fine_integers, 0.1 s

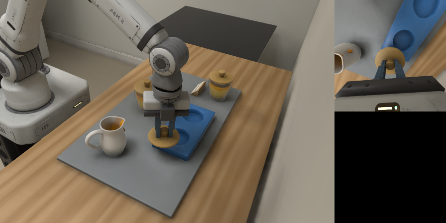R 608 17 899, 1 -1 -100, 82 58 0, 22. Camera 856 -452 1394, -36 69 -62, 86 50 6
60843,1730,89856,14433,27818,-32,2227

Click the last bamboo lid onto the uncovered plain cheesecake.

57326,7921,92569,14457,27873,15,111
